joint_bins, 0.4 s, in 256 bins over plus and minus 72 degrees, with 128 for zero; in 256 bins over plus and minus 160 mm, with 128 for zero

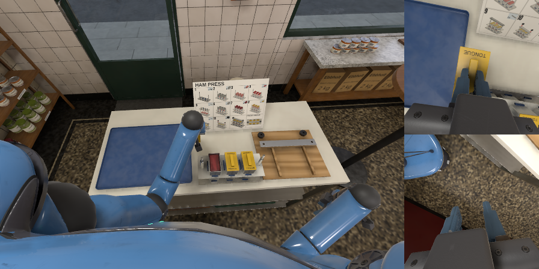R joints 44 -3 113 0 -110 -105, 316 -444 982, 0 0 -100, 87 -49 0, 40. L joints -15 9 111 -11 -100 25, 536 136 1064, 38 10 -92, 24 -97 0, 13. Torso joints 831. Base. Camera 99 13 1744, 54 10 -84, 19 -98 0

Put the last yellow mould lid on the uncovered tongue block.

128 128 128 128 128 128 108 104 126 129 121 123 149 16 128 128 128 128
